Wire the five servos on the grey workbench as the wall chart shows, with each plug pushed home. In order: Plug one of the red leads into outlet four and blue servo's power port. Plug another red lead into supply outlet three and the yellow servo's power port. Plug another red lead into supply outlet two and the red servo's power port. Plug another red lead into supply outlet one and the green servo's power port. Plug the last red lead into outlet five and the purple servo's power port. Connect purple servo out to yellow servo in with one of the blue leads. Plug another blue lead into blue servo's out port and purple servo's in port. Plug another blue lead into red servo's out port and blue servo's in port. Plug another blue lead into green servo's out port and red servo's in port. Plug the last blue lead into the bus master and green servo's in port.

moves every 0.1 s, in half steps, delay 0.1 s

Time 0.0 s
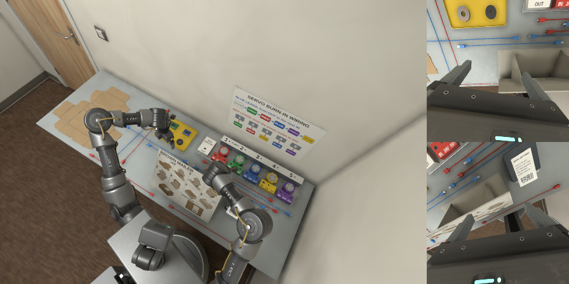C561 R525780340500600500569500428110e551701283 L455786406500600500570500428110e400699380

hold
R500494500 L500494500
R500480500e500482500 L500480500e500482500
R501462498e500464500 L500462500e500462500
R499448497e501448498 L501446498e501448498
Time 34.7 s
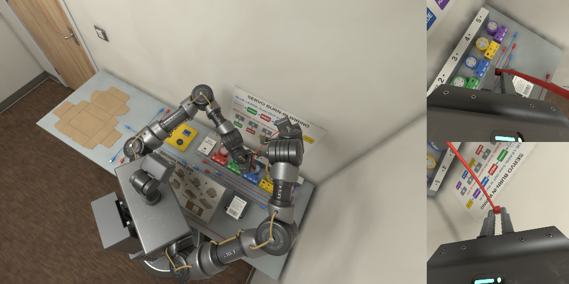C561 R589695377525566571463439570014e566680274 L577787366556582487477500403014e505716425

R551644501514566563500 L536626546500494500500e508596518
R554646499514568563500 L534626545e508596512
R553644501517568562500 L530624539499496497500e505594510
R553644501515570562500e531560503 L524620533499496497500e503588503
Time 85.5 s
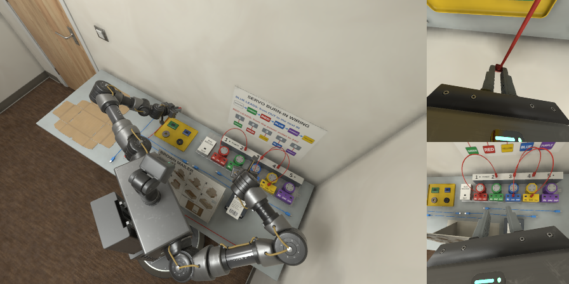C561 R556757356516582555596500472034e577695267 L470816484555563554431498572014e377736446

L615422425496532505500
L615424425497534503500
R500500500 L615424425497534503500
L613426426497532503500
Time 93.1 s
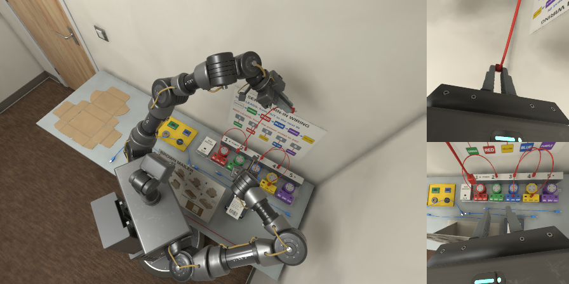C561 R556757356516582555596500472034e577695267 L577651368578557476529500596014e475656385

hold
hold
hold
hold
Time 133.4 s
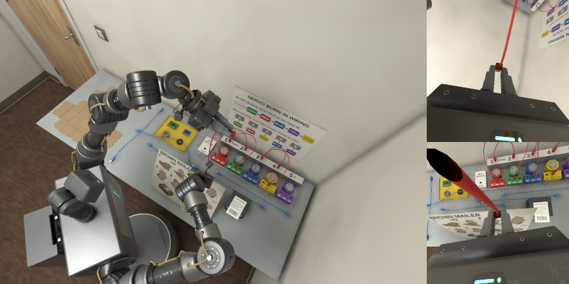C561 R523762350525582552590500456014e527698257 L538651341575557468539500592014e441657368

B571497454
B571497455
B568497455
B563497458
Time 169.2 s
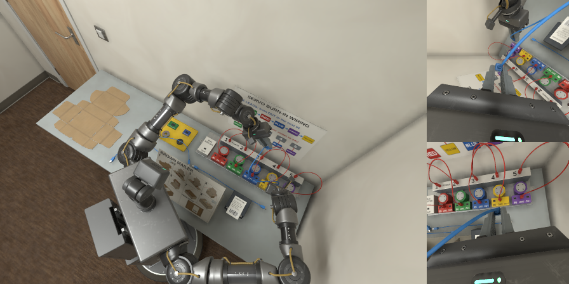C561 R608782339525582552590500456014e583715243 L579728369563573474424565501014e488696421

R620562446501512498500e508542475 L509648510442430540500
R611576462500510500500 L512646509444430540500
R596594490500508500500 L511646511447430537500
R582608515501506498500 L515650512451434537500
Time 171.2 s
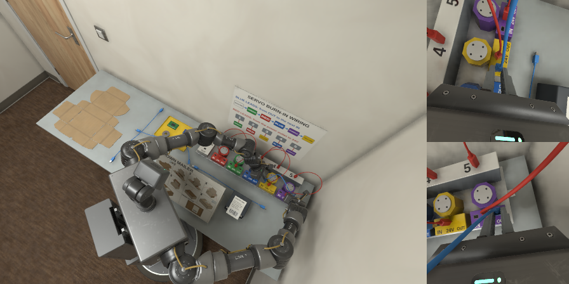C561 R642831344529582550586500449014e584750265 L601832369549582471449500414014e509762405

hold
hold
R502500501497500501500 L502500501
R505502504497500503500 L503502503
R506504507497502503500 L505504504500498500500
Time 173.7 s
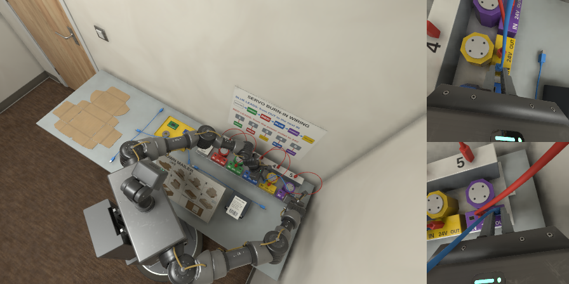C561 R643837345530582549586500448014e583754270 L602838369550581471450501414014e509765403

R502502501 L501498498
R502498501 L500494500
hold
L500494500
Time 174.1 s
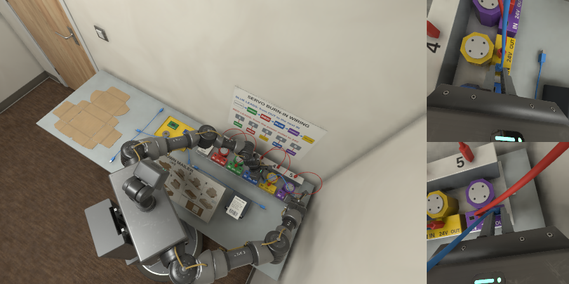C561 R643837345528583548586500449014e583754270 L602838369549582471450500414014e510764403

R501498503500500500500
hold
hold
R500498500500500500500 L500498500500500500500
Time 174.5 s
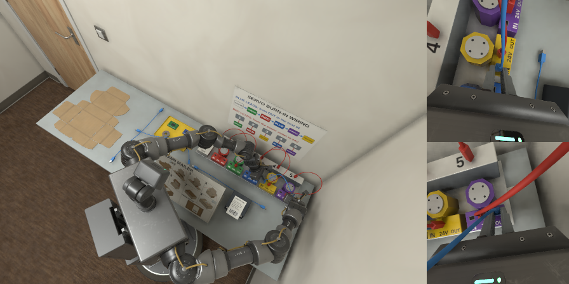C561 R643837345528583548586501449014e583754270 L602838369549582472450500414014e510764403

hold
hold
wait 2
L500498500500500500500
hold
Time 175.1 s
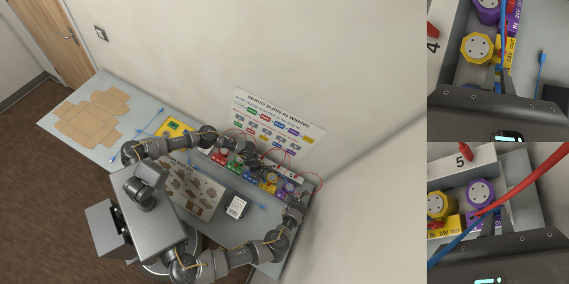C561 R643837345528584547586501449014e583754271 L602838369549583472450500414014e510764402

hold
hold
R500498500500500500510 L498500499500500500510
R500498500500500500507 L498500499500500500507
hold
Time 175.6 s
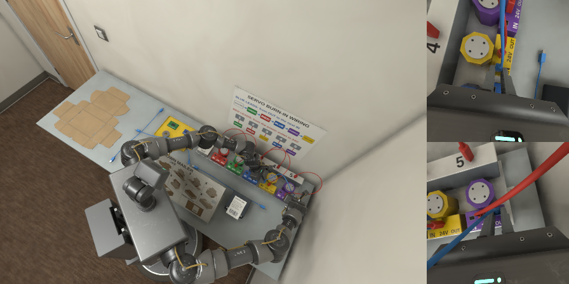C561 R643837345528584547586501449019e583754271 L602838369548583472449500414015e510764402

R498500499
R496500499 L497496501
R496490494 L496486505499500497500
R492474486501500498500 L488468508
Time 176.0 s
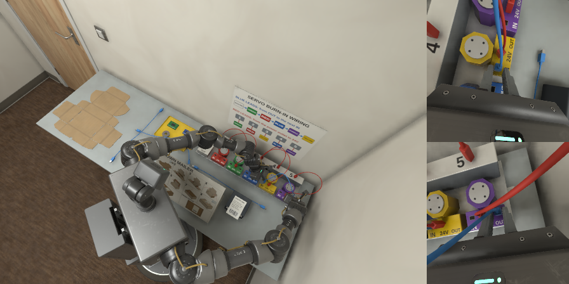C561 R643836345528584547586501449021e583753270 L602837369549583472449500414021e510763403

R483452472 L475444516
R472432457 L462418522
R463412436 L448394529
R454400426 L437380536500502500500
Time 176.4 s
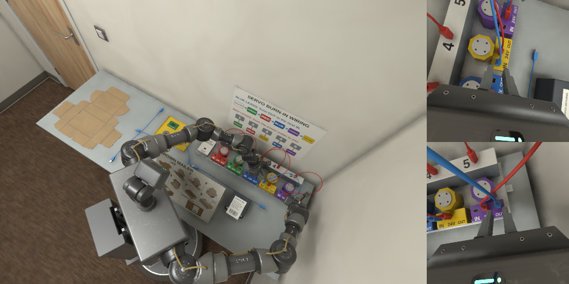C561 R638825337529583548586500449021e586744255 L595823373549582471450500414021e504757415

R446396419e498422383 L430374542503506499500e446428584
R437396424499498502500 L425372544507514494500
R425396439499494502500 L420374546516528487500
R413396460499492502500 L419380548528544479500
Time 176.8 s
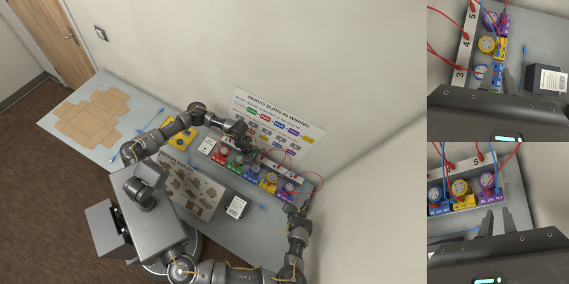C561 R627805323528583548586500450021e585731234 L582798381551581471443507418021e493744431

R400398482499488502500e481440445 L425396544537558471500
R391404505499486502500e483436472 L434416539543568465500
R390414530499484502500e489440502 L445442530549572463500
R389426553499482502500e494444532 L456460526554574461500
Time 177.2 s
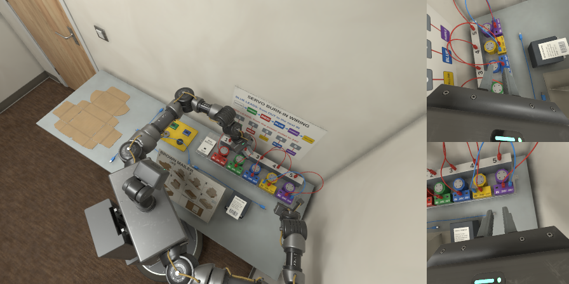C561 R607786322524583551590500457021e581719227 L569781389556577471421540454021e479734442

R388436572499480502500e498448555 L462472522556576460500
R389442581500478500500e497448568 L463474522559574459500
R388444585500480500500 L463474522559572459500
R388444583502480501500 L462474522561570459500
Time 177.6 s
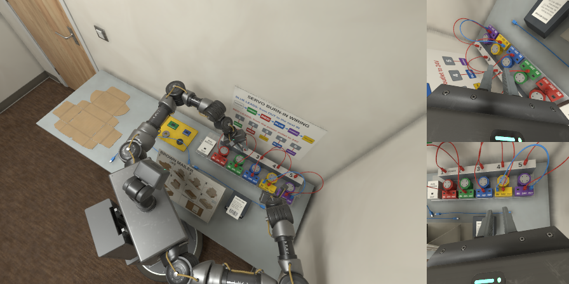C561 R586774336518583553595500469021e581709239 L561776393563572471428568514021e468731448

R392444580502480501500 L462474520563570458500
R406450571503482499500e483452573 L462474520563568458500
R428464553503486499500 L464472520566566457500
R455476534502492501500 L464472520568566458500e436492520
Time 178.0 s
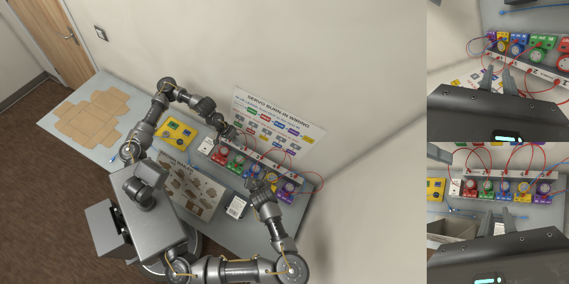C561 R568765350512582556598499480021e578700253 L554771397569567471467564569021e457730452

R479490515 L462474520570564458500e438492517
L465474519570562458500
R501500498 L465474519569558460500
L467476517563552464500
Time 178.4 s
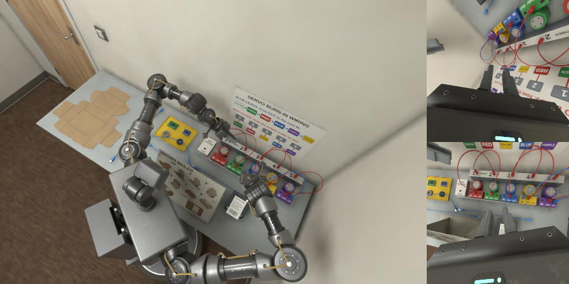C561 R565764352511582557598500481021e577699255 L547766400574560471514528595021e445729455

L473482513549540472500
L484490509533524483500
L494496504516512491500
L500498500
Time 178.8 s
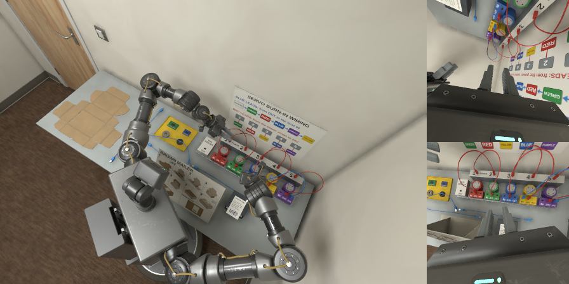C561 R565763352511582557598500481021e577699255 L543763402577557471535500594021e439730456

hold
hold
hold
B500500507
B500500522
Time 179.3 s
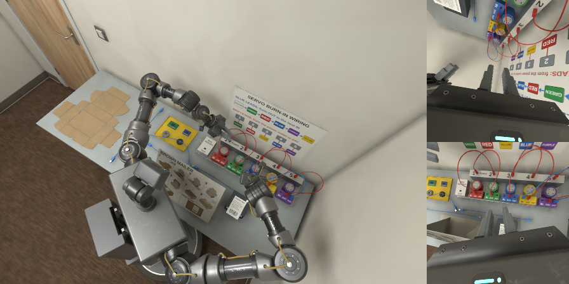C561 R565764352511582557598500481021e577699255 L543763402577557471535500594021e438730456

R499500502 B500500540
L496500505 B500500555
B500500562
B500500561
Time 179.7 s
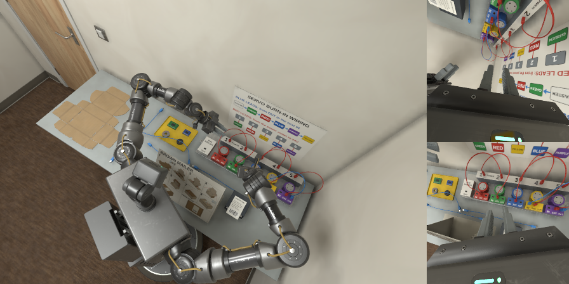C561 R558764366503582558600500494021e582700275 L530763414580558481524500597021e415730454

R498500499500498500500 L498498499 B500500552
B500500537
R504500495500500500500 L504498495 B500500518
L506500496
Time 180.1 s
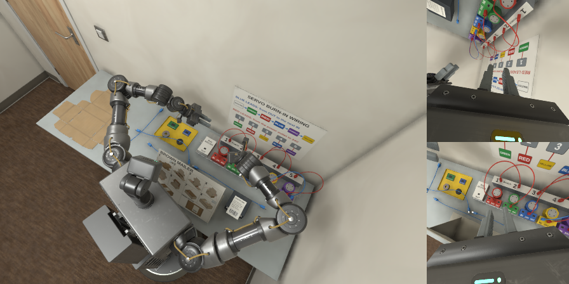C561 R547764381495582557600500508021e583700291 L513763425582557492510500599021e398730449

L506500496
hold
hold
hold
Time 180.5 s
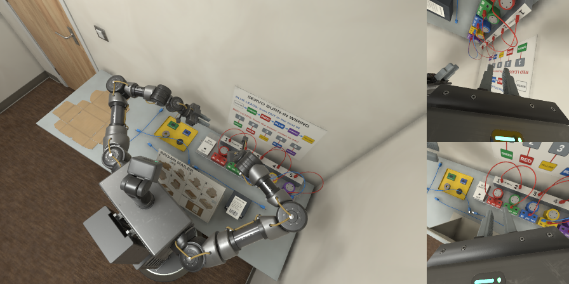C561 R547764381496582557600500507021e583699290 L514763424581557492510500599021e399730449

L490514498500506500516
L481532495501512503500
L463564490500524504500
L447588486502536505500
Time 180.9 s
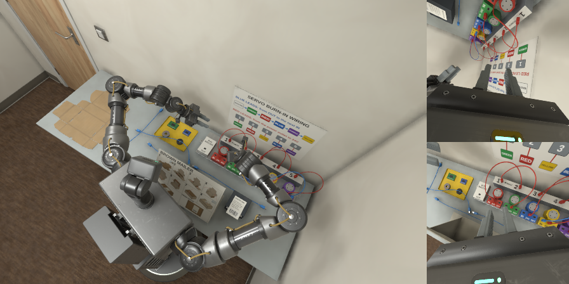C561 R547764381496582557600500507021e583699290 L511767423580558488515499599037e395733449

L434610483500544504500
L428620481500548504500
L424626479499550502500
L424624479500550500500e471540491
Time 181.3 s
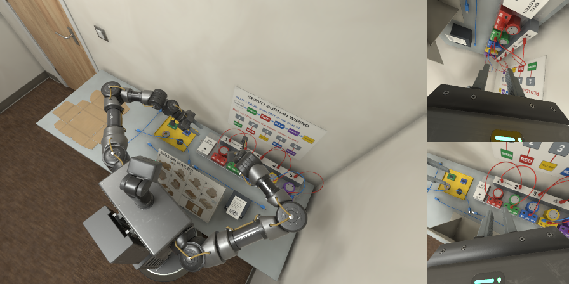C561 R547764381496582557600500507021e583699290 L499788420572561466543500590037e386744447

L426624482498548499500e485532494
L428624481498548499500
L436626482496544499500
L445628481497538497500
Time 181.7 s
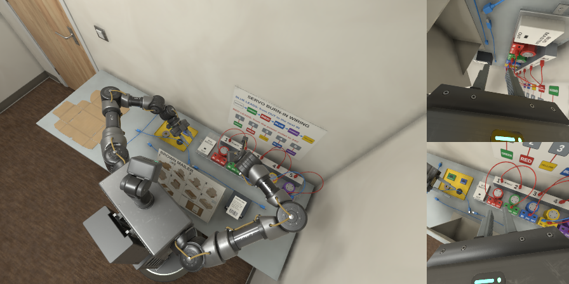C561 R547764381496582557600500507021e583700290 L485812416558560444569500572037e385751446

L460620482497528497500
L472608483499522497500
L486578486
L495550492500506500500
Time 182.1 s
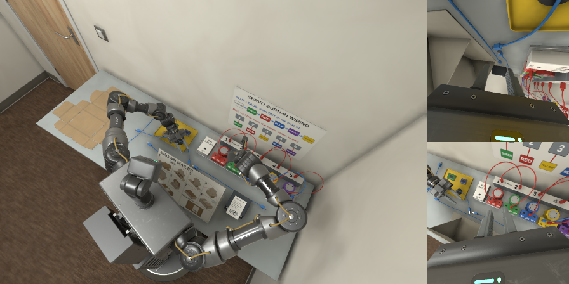C561 R547764381496582557600500507021e583700290 L477834413548557433582500558037e391760446

L500522496
L501508498
hold
hold
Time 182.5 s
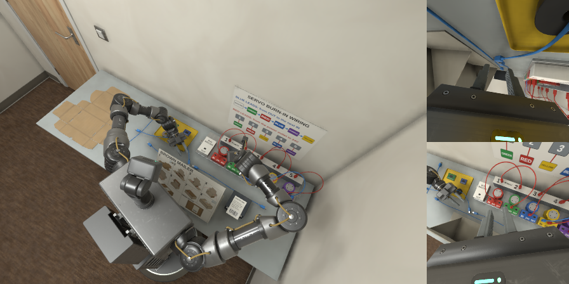C561 R547764381496582557600500507021e583700290 L477839412547557433582500557037e392761446

L508506490
L518514477500502500500
L532530457
L540540447500502500500
L533540455500502500500
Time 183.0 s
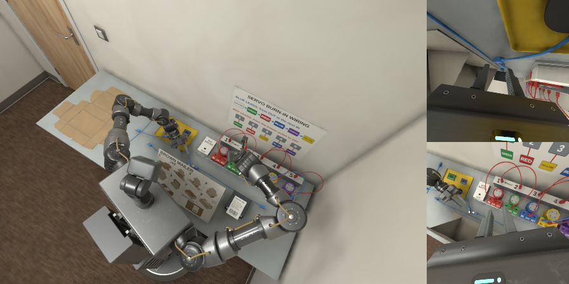C561 R547764381496582557600500507021e583700290 L482844405546557432583500556037e398766446

L521526474
L508512490
L501504496
hold
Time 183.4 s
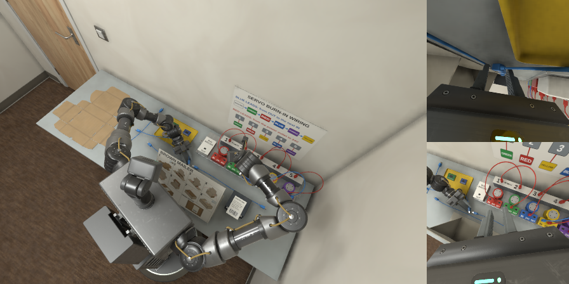C561 R547764381496582557600500507021e583700290 L485847402545557432583500555037e401769446

hold
hold
L501500496
L505500493
hold
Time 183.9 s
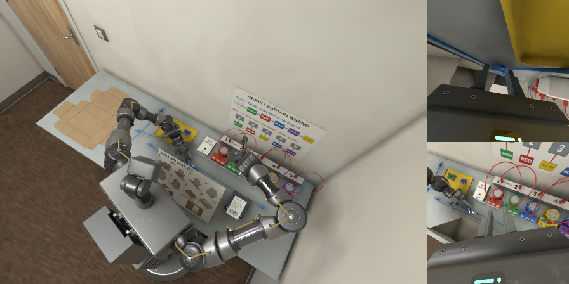C561 R547764381496582557600500507021e583700290 L485847401545557432583500555037e401769446

hold
hold
R500500500500500500513 L498500499500500500463
hold
hold
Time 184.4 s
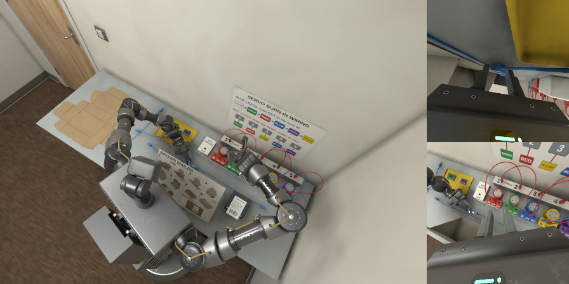C561 R547764381496582557600500507028e583700290 L485847401545557432583500555037e401769446

hold
hold
hold
L500496500
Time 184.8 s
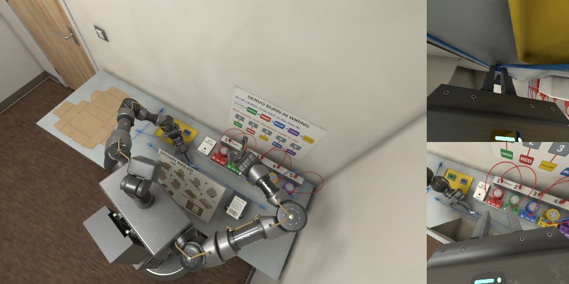C561 R547764381496582557600500507034e583700290 L485847401545557432583500555014e401769446

L502484501502498501500
L504464500502496501500
L509428499501490503500e479460509
L514394497503484503500
